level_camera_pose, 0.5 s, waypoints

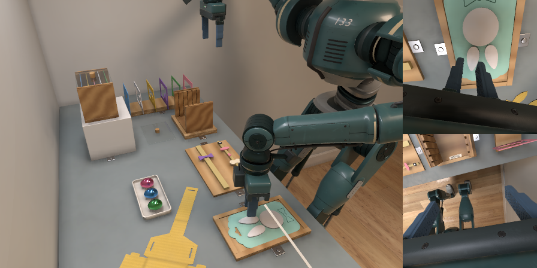R 34 270 1053, 0 100 0, -36 0 93, 110. L 111 524 504, -1 100 0, 4 0 -100, 21. Base. Camera 575, -1 53 85, 100 1 0
R509568513500600500464500593110 L528631376499600500504500400021 B500500500

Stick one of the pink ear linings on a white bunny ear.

L529629385500600500437500422021
